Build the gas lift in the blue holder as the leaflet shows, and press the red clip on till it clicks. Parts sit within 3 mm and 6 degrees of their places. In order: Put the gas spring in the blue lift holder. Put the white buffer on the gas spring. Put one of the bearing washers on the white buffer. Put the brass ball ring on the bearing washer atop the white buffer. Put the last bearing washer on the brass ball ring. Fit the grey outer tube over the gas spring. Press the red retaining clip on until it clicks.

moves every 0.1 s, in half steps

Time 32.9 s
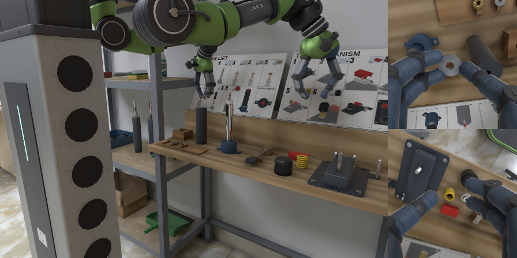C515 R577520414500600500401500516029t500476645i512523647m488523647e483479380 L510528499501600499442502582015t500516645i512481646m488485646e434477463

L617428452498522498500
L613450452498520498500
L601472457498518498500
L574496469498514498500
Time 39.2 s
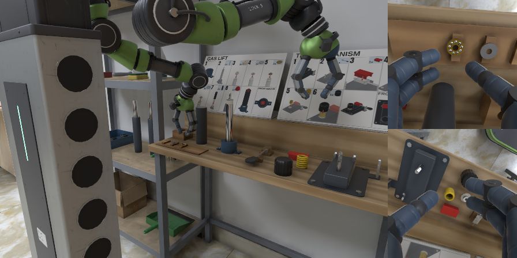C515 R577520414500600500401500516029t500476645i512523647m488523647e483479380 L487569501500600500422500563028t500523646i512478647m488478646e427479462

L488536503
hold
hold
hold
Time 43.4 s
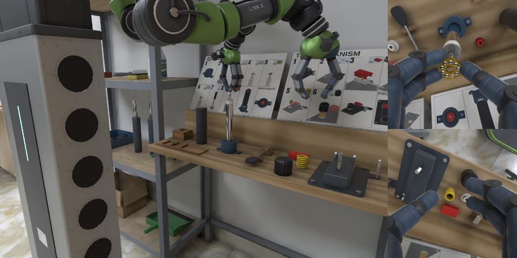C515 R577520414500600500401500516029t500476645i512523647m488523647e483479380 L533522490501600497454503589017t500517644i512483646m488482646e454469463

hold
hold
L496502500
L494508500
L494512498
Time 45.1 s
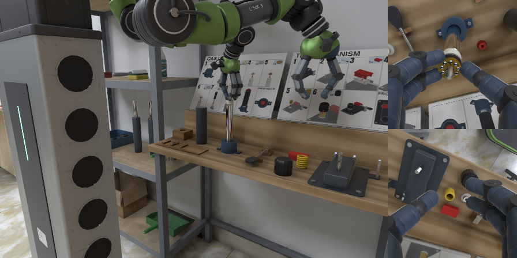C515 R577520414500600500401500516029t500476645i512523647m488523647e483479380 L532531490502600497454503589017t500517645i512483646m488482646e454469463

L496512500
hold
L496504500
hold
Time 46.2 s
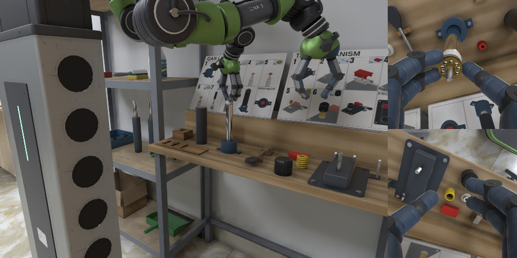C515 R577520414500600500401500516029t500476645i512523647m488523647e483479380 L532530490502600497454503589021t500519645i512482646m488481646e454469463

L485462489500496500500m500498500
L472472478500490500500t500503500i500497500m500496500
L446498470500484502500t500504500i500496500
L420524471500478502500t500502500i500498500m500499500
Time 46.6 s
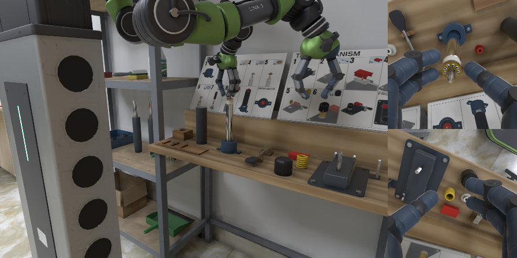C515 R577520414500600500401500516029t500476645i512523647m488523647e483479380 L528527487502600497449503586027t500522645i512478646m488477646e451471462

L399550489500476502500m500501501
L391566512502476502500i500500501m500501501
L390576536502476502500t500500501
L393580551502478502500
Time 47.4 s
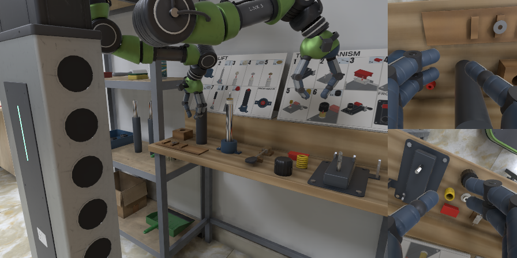C515 R577520415500600500401500516029t500476645i512523647m488523647e483479380 L496551499501600498430502572028t500523646i512478647m488478647e428479461

L398586563502482502500
L402588557502482500500
L413590542502484500500
L428588529502486500500
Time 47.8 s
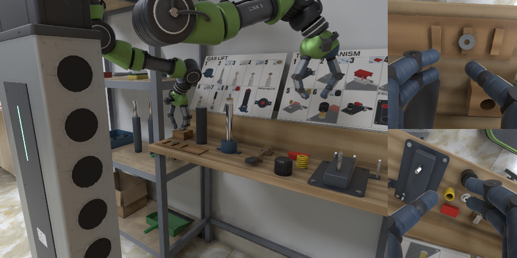C515 R577520415500600500401500516029t500476645i512523647m488523647e483479380 L481565508501600499424501565028t500523646i512478647m488478647e422480461

L451576515502490502500
L472558506502492500500
L488534501502496500500
L496518500
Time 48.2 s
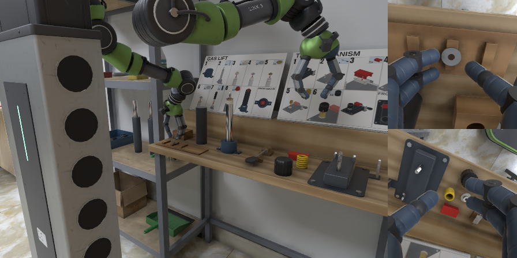C515 R577520415500600500401500516029t500476645i512523647m488523647e483479380 L476574510500600499421501561028t500523646i512478647m488478647e422479462

L498506500
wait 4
L500498498
hold
hold
L500514498
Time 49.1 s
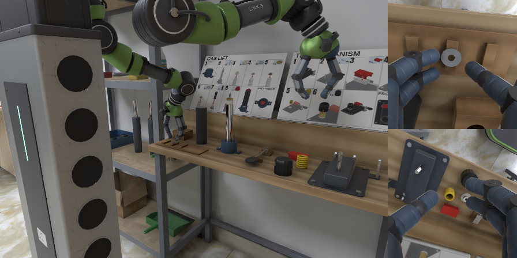C515 R577520415500600500401500516029t500476645i512523647m488523647e483479380 L477574510500600500421500561028t500523646i512478647m488478647e422479462

L498528498
L498534500
L498530500t500495500i500505500m500505500
L498522500t500494500i500506500
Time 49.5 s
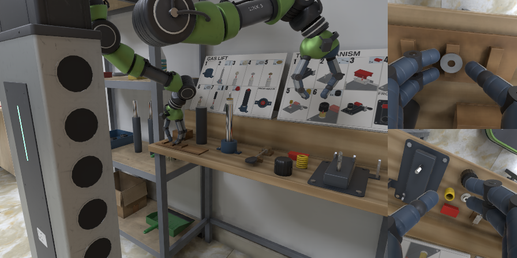C515 R577520415500600500401500516029t500476645i512523647m488523647e483479380 L477579510500600500421500561026t500522646i512478647m488479647e425479464

Lt500494500m500505500
L498506498t500498499i500502499m500501499
L498506498500500500500t500495497i500504498m500504498
Lt500491496i500507497m500507497
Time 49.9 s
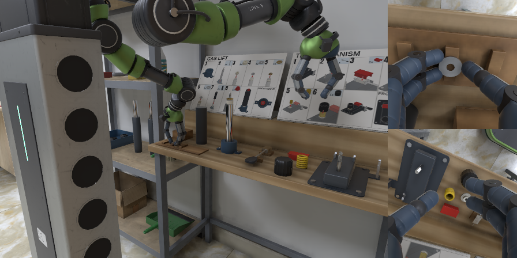C515 R577520414500600500401500516029t500476645i512523647m488523647e483479380 L476580510500600500421500561019t500519645i512482647m488482646e426479464

Lt500489496i500508497m500508497
Lm500507498
hold
hold
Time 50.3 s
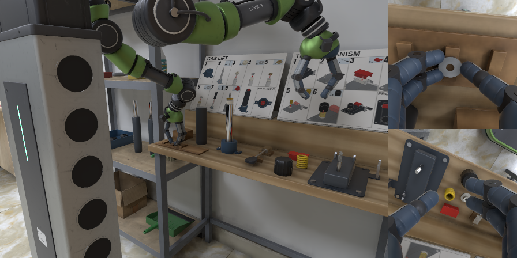C515 R577520414500600500401500516029t500476645i512523647m488523647e483479380 L477580510500600500421500561017t500517644i512483646m488483646e426479464

L500480498
L504454498500502500500
L522424492500506500500
L541404485500510500500
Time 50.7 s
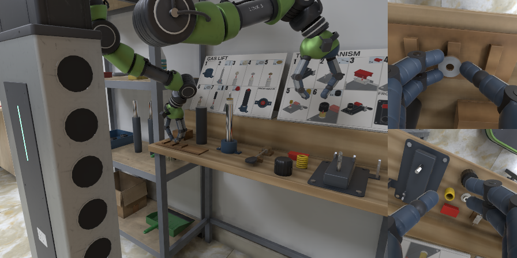C515 R577520415500600500401500516029t500476645i512523647m488523647e483479380 L478575509500600500422500562017t500517644i512482646m488483646e424479463

L561396478500512500500
L577394477500514498500
L585394476498516498500
L589394476498518498500
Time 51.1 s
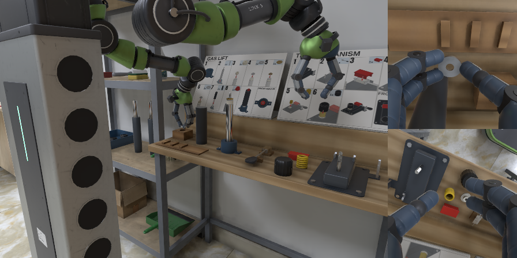C515 R577520414500600500401500516029t500476645i512523647m488523647e483479380 L488559506500600500426500568017t500517644i512482646m488483646e425479462

L587394476498518500500
L584392474498518500500
L582392474498520500500
L582392474498520498500
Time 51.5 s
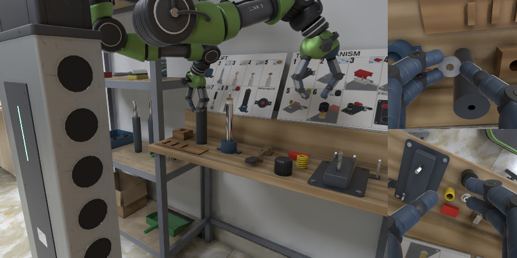C515 R577520415500600500401500516029t500476645i512523647m488523647e483479380 L502542502500600499434501575017t500517644i512482646m488483646e432478463

L584394472498522498500
L588398468498522498500
L596408461498522498500
L599422457498522498500
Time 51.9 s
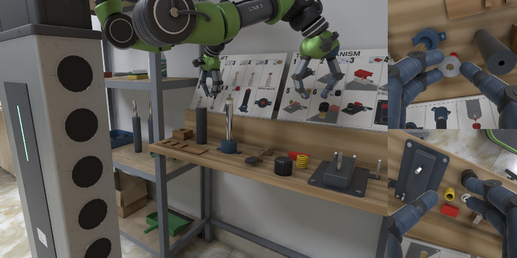C515 R577520414500600500401500516029t500476645i512523647m488523647e483479380 L516526498501600498443502582017t500517644i512482646m488483646e442475464

L595448455498522498500
L583474456498520498500
L560498466498514498500
L535514480500510498500
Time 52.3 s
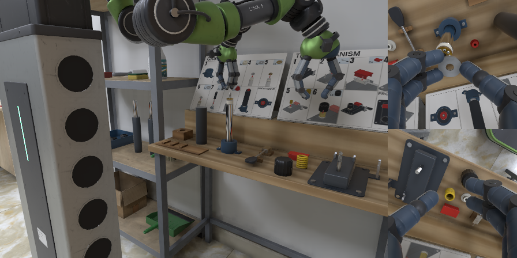C515 R577520414500600500401500516029t500476645i512523647m488523647e483479380 L531520491501600497452503588017t500517644i512482646m488483646e453470463

L515514491
L504510496
hold
hold
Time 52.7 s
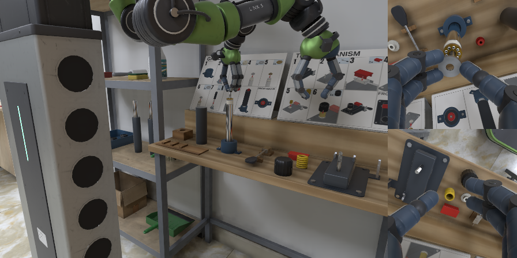C515 R577520414500600500401500516029t500476645i512523647m488523647e483479380 L533522490502600497454503589017t500517644i512482646m488483646e454469463

hold
L498500500t500492498i500509498m500507498
L498504502
L496508502
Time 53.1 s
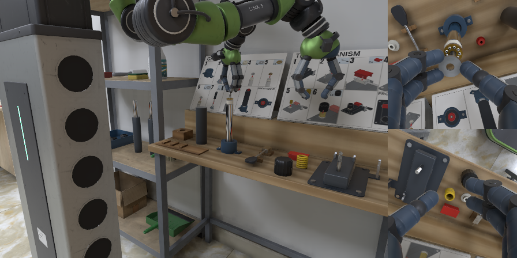C515 R577520414500600500401500516029t500476645i512523647m488523647e483479380 L533523490502600497455503589017t500517645i512483647m488484646e455469463

L496510502
L494512502
L496514500
L496514500
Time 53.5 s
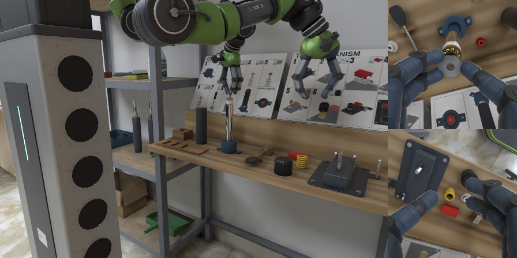C515 R577520414500600500401500516029t500476645i512523647m488523647e483479380 L533525490502600497454503589017t500517645i512483647m488484646e454469463

L496514500
L498514500500500500500
L498514500
L498514500
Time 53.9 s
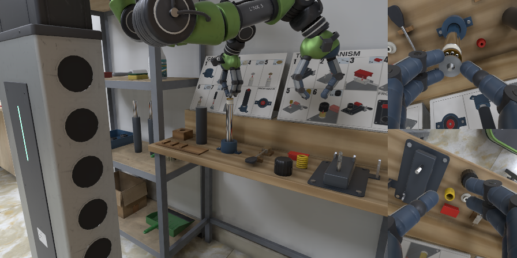C515 R577520414500600500401500516029t500476645i512523647m488523647e483479380 L533527490501600497454503589017t500517645i512483647m488484646e454469463

L496514500
L496514500
L496514500
L498512498
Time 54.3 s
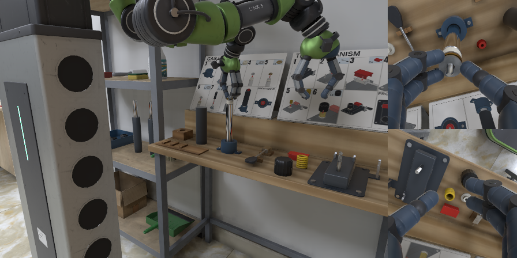C515 R577520414500600500401500516029t500476645i512523647m488523647e483479380 L533530490501600497455503589017t500517645i512483647m488484646e455469463

L498508498
hold
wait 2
L496502500t500496498i500504498m500503499
Lt500501500i500501500m500500501
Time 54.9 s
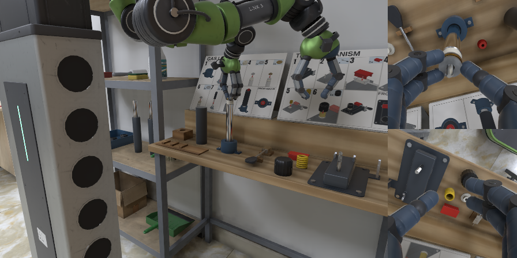C515 R577520414500600500401500516029t500476645i512523647m488523647e483479380 L533530490502600497455503589017t500517645i512483646m488484646e455469463

L496500500t500502500i500498500m500498500
L496496500t500501500i500499500m500499500
L496480500t500501500i500498500m500498499
L494462500t500503500i500497500m500497500
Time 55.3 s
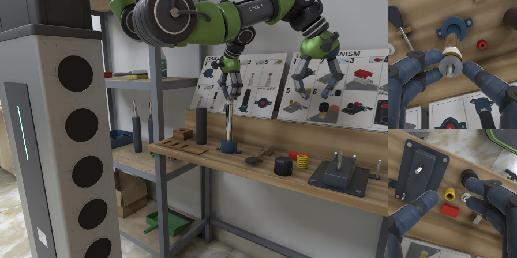C515 R577520414500600500401500516029t500476645i512523647m488523647e483479380 L533529490501600497454503589021t500520645i512481647m488482646e454469463

L484456501500508500500t500512500i500487500m500486500
L468462502500516500500t500520500i500479499m500479500
L445478514502530500500i500483499m500482500
L426494529502540500500t500511500i500490500m500489500
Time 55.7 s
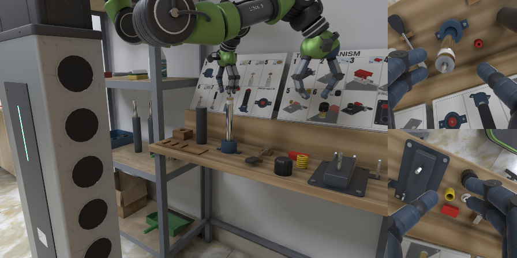C515 R577520414500600500401500516029t500476645i512523647m488523647e483479380 L528524491501600497464503593057t500537645i512463646m488464646e450471462

L419512550502546502500
L422528568504550502500
L430542585504552500500
L437552597504552500500
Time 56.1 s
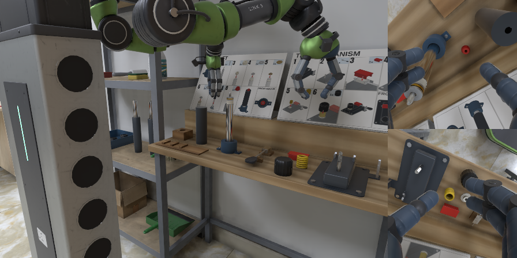C515 R577520414500600500401500516029t500476645i512523647m488523647e483479380 L516528502500600498490502599061t500540645i512461647m488462646e436477462

L439552600504546500500
L442550594504538500500
L453540575504528500500
L464530555502518500500
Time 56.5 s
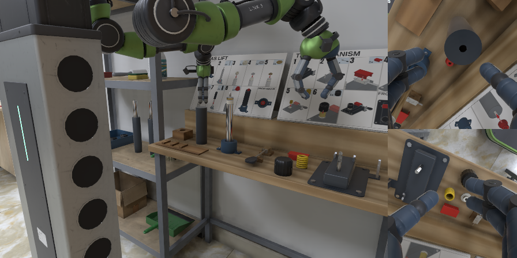C515 R577520415500600500401500516029t500476645i512523647m488523647e483479380 L508536516499600499510501599061t500540645i512461647m488461646e428478464

L478516532502510500500
L487508515
hold
hold
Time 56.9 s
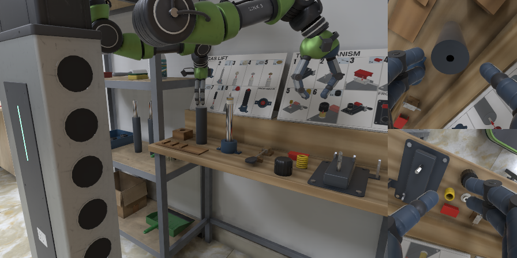C515 R577520414500600500401500516029t500476645i512523647m488523647e483479380 L506538519499600500513500599061t500540645i512461647m488461646e427479464

hold
L500516498500500498500
L500536498
L500562498
L500574500502500498500
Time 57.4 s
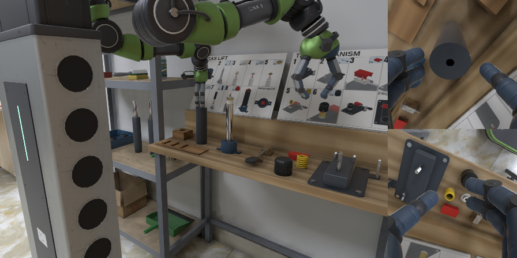C515 R577520414500600500401500516029t500476645i512523647m488523647e483479380 L506542519500600500513500599061t500540645i512461647m488461646e427479464

L500570500
L500556498t500496500i500504500m500504500
L500534498t500488500i500512500m500512500
L498518498t500488500i500512500
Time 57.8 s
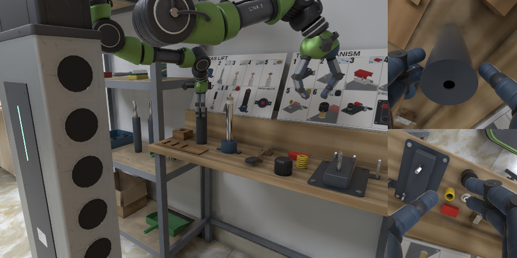C515 R577520415500600500401500516029t500476645i512523647m488523647e483479380 L507552519500600500513500599055t500536645i512464647m488465646e428478464

L498508500t500498500i500502500m500501500
L498504500t500493498i500506498m500505499
Lt500484495i500512496m500511497
L498502500t500477492i500518495m500518496
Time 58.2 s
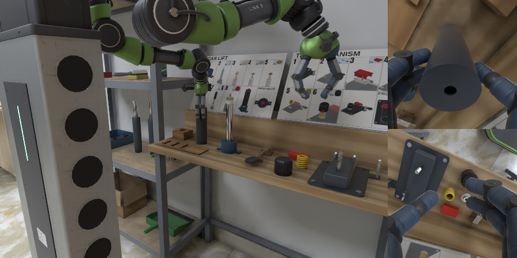C515 R577520414500600500401500516029t500476645i512523647m488523647e483479380 L507553519500600500513500599043t500529645i512469646m488470646e428478464

Lt500480493
Lt500479493i500520495m500519495
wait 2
L498478500
L500454498
